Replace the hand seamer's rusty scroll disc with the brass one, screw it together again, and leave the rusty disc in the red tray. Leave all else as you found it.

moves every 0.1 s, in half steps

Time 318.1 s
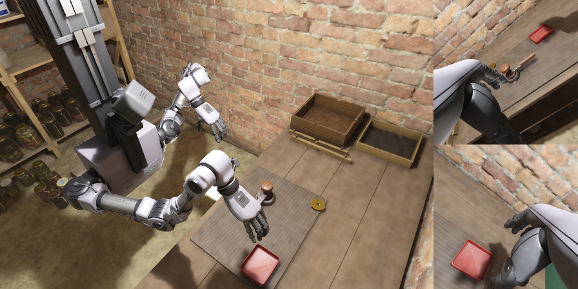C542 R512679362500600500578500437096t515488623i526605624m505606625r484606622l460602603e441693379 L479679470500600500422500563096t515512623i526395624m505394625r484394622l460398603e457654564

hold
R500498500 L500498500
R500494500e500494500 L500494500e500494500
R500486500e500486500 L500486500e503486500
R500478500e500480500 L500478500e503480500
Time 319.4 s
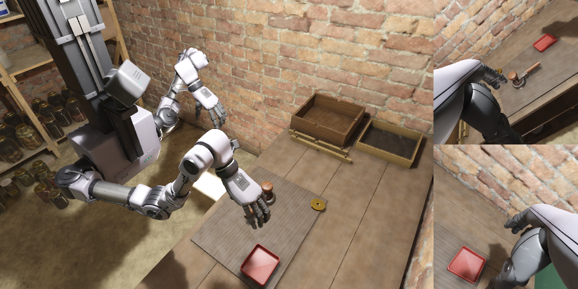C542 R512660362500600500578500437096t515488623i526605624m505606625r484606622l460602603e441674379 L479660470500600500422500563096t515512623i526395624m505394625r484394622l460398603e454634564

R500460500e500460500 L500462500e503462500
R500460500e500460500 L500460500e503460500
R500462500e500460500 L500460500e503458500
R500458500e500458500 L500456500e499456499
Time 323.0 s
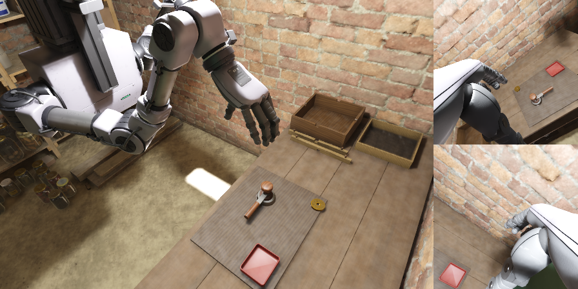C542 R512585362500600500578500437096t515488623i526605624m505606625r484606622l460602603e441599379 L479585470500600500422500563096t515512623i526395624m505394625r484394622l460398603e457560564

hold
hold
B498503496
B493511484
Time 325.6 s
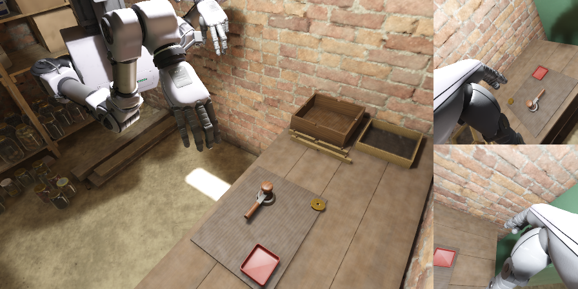C542 R485585362500600500552500415096t515488623i526605624m505606625r484606622l460602603e423599402 L490585475500600500448500586096t515512623i526395624m505394625r489460567l473463564e500559571

Ll500501495
Ll500500496
Rr500495501 Ll500499497
Rr502472499l503485506
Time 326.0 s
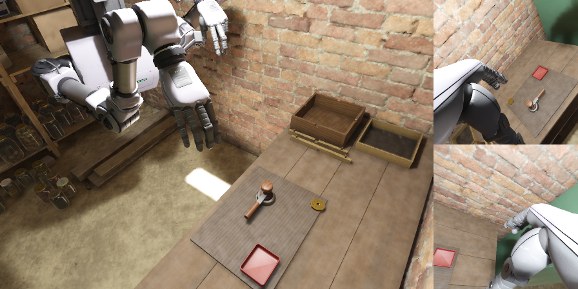C542 R485585362500600500552500415096t515488623i526605624m505606625r484603622l460602603e423599402 L490585475500600500448500586096t515512623i526395624m505394625r489460566l473463560e500559571

Rr505441477l510455501
Rr504442451l513438477
Rr502466451l509454453
Rr500492468
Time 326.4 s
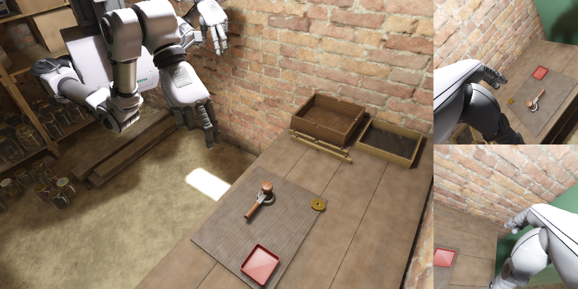C542 R485585362500600500552500414096t515488623i526605624m505606625r489540579l473539583e423599402 L490585475500600500448500586096t515512623i526395624m505394625r489460566l473462560e500559571

Rr500499488l500498480
Rr500500495l500499494
Rl500500496
R499504496500502500500l500501497
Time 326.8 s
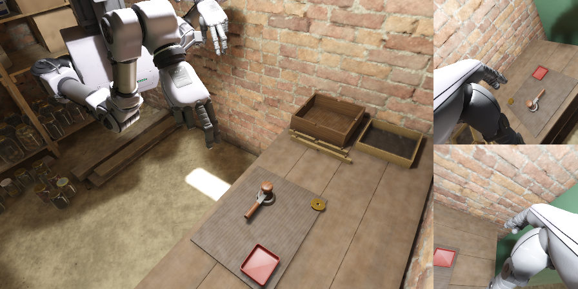C542 R485585362500600500552500414096t515488623i526605624m505606625r489540567l473537560e423599402 L490585475500600500448500586096t515512623i526395624m505394625r489460566l473462560e500559571

R496512490500504500500
R494522484501508499500
R491534475501514499500
R488544468500518500500
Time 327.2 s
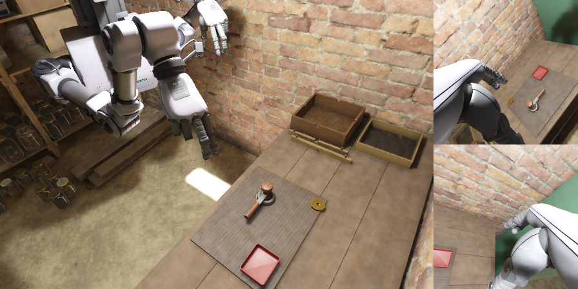C542 R484591358501600501545500411096t515488623i526605624m505606625r489540567l473537560e423602402 L490585475500600500448500586096t515512623i526395624m505394625r489460566l473462560e500559570

R481556461500520500500
R477564456500524500500
R471574453500528500500
R463588450500532500500
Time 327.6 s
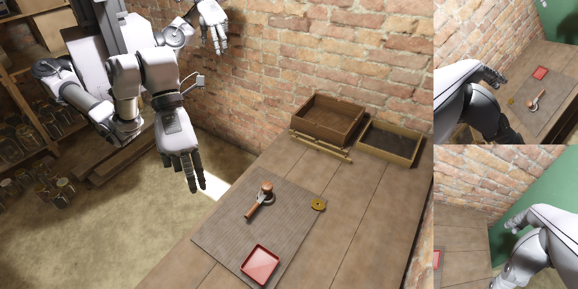C542 R478606348501600501527501404096t515488623i526605624m505606625r489540567l473537560e420612401 L490585475500600500448500586096t515512623i526395624m505394625r489460566l473462560e500559570

R453598448499534501500
R443604449496536504500
R432614451494540505500
R422620455493542507500
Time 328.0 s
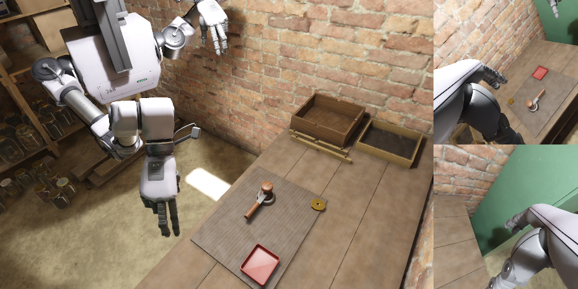C542 R464629337498600498499498400096t515488623i526605624m505606625r489540567l473537560e415629404 L490585475500600500448500586096t515512623i526395624m505394625r489460566l473462560e500559570

R410622460490542509500
R397628469487542512500
R385626479485542516500
R375622489483540517500
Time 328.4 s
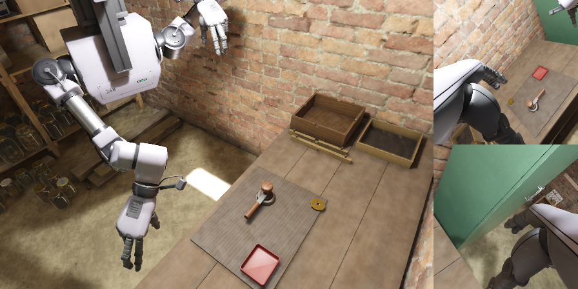C542 R441656331487599491468487406096t515488623i526605624m505606625r489540567l473537560e405648411 L490585475500600500448500586096t515512623i526395624m505394625r489460566l473462560e500559570

R361618498479540522500
R354610510477538526500
R347600524476534527500
R345584534473530530500
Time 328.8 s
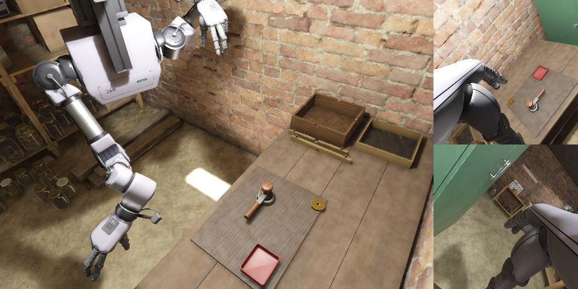C542 R407679334466592480449464422096t515488623i526605624m505606625r489540567l473537560e390666425 L490585475500600500448500586096t515512623i526395624m505394625r489460566l473462560e500559571

R343570544471524534500
R347556551470516538500
R366538548465504542500
R402518531458484543500
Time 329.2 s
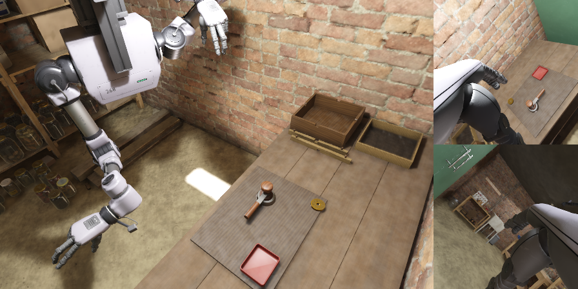C542 R375689343441571462459433438096t515488623i526605624m505606625r489540567l473537560e372676445 L490585475500600500448500586096t515512623i526395624m505394625r489460566l473462560e500559570

R461498505456464534500
R515484484458448525500
R548478476461438516500
R559480482467434511500
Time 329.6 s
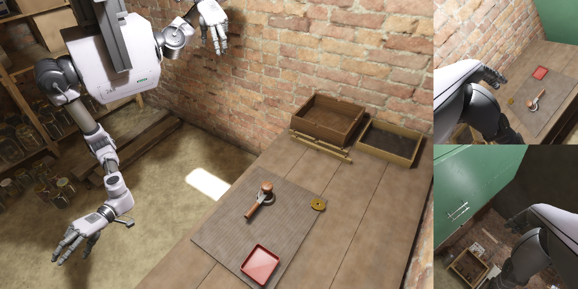C542 R379684339454544423493412453096t515488623i526605624m505606625r489540567l473537560e362678459 L490585475500600500448500586096t515512623i526395624m505394625r489460566l473462560e500559570

R561482493475430509500
R555488510484430509500
R544500528492430512500
R533512543501428516500
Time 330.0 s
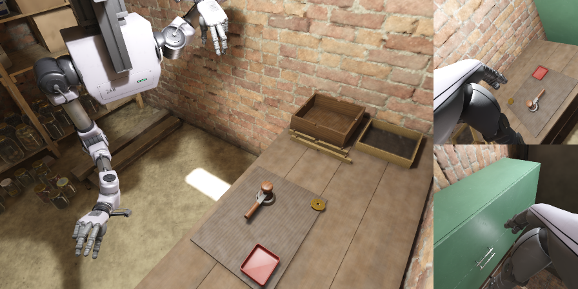C542 R392683342497534406523409466096t515488623i526605624m505606625r489540567l473537560e351677467 L490585475500600500448500586096t515512623i526395624m505394625r489460566l473462560e500559570

R520522555509434519500
R508532568519438521500e413480535
R497540578527446524500
R486544580531454526500
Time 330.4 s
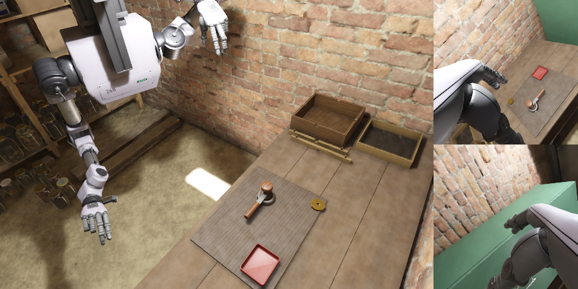C542 R394691358528551419552421468096t515488623i526605624m505606625r489540567l473537560e334673475 L490585475500600500448500586096t515512623i526395624m505394625r489460566l473462560e500559571

R476546578535460527500
R468544575537468526500
R463542573537476526500
R459538569535482527500
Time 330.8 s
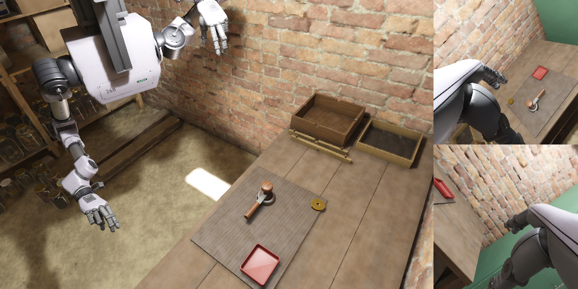C542 R387702376531576443573443463096t515488623i526605624m505606625r489540567l473537560e317665480 L490585475500600500448500586096t515512623i526395624m505394625r489460566l473462560e500559571

R458532561531486526500
R460526552526492523500
R462520545523496520500
R468514534519498518500
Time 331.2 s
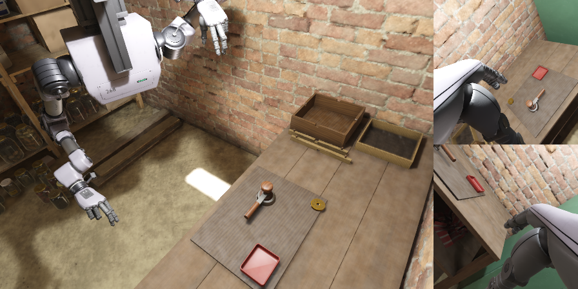C542 R378707387519590460583464458096t515488623i526605624m505606625r489540567l473537560e307659482 L490585475500600500448500586096t515512623i526395624m505394625r489460566l473462560e500559571

R473510527515498514500
R480506520509498510500
R487504512507500507500
hold
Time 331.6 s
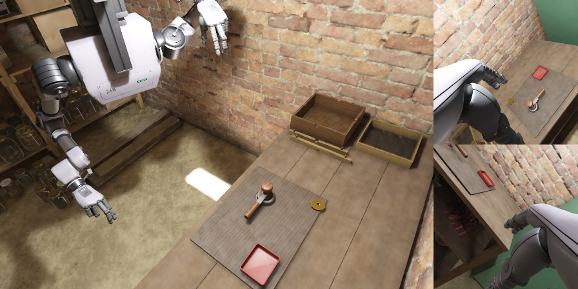C542 R374709391513593467586472456096t515488623i526605624m505606625r489540567l473537560e303656483 L490585475500600500448500586096t515512623i526395624m505394625r489460566l473462560e500559571

hold
R500500500
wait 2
L496502496500500503500
L491504487497502508500
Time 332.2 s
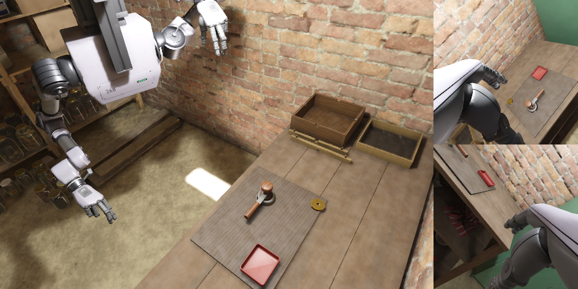C542 R374709391513593467586472456096t515488623i526605624m505606625r489540567l473537560e303656483 L489585475499600500448500586096t515512623i526395624m505394625r489460566l473462560e500559570

L484508476493504517500
L475510466491506526500
L467512457489506536500
L459510451488504546500
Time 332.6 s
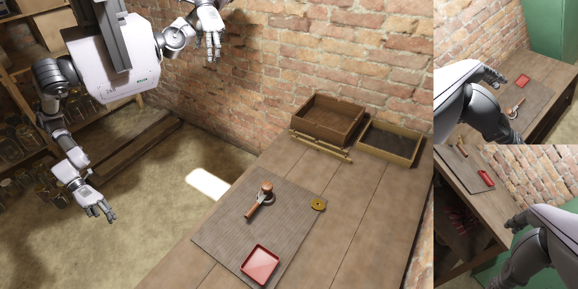C542 R374709391513593467586472456096t515488623i526605624m505606625r489540567l473537560e303656483 L482587466476597494452494588096t515512623i526395624m505394625r489460566l473462560e506561566

L453508445486502556500
L449504441485500564500
L448496439486496574500
L454488439488490583500
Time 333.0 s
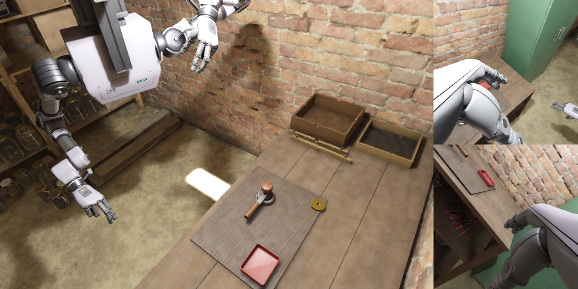C542 R374709391513593467586472456096t515488623i526605624m505606625r489540567l473537560e303656483 L470586453432572484458480588096t515512623i526395624m505394625r489460566l473462560e517568558

L465480434491484594500
L482476432497478602500
L507476430501472609500
L535482431506466615500
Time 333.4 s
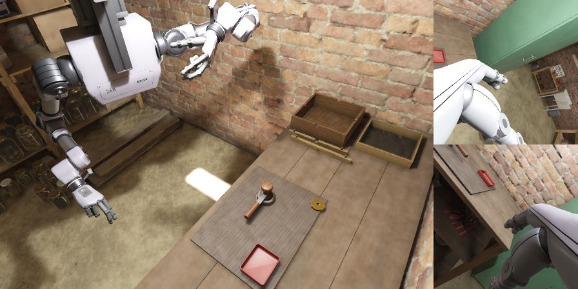C542 R374709391513593467586472456096t515488623i526605624m505606625r489540567l473537560e303656483 L467579438405505468470451582096t515512623i526395624m505394625r489460566l473462560e525586549

L565496431512460618500
L593522436519456620500
L621554443524450623500
L644586454530442632500
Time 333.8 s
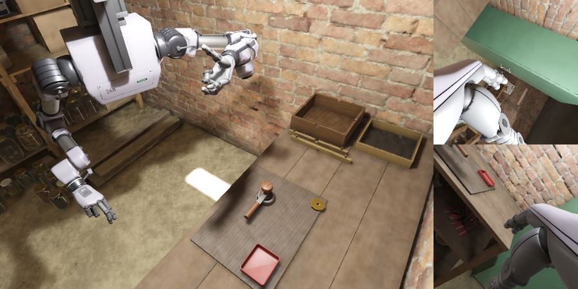C542 R374709391513593467586473456096t515488623i526605624m505606625r489540567l473537560e303656483 L491583424450441437504426567096t515512623i526395624m505394625r489460566l473462560e524612548

L654618475531436633500
L659652497534432636500
L652678525534430636500
L645710550533426648500e435570532
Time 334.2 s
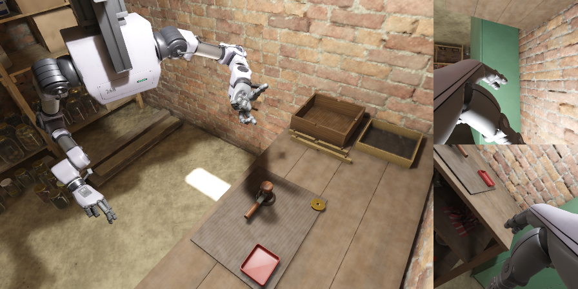C542 R374709391513593467586472456096t515488623i526605624m505606625r489540567l473537560e303656483 L528618424548458423546437563096t515512623i526395624m505394625r489460566l473462560e512631555

L612724569526426649500e431570522
L574716571516432644500
L537678553504442631500
L511638530495450614500
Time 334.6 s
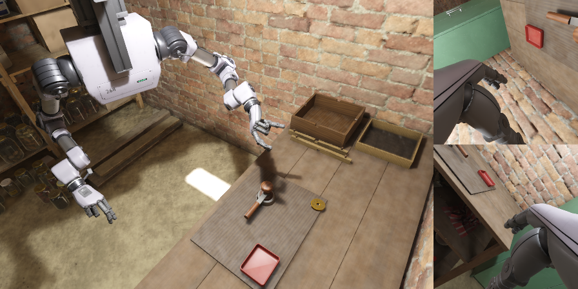C542 R374709391513593467586472456096t515488623i526605624m505606625r489540567l473537560e303656483 L543664438580539455553488584096t515512623i526395624m505394625r489460566l473462560e498645557

L491616514493456603500
L476594506494464589500
L469576501493470576500
L468564497495474566500
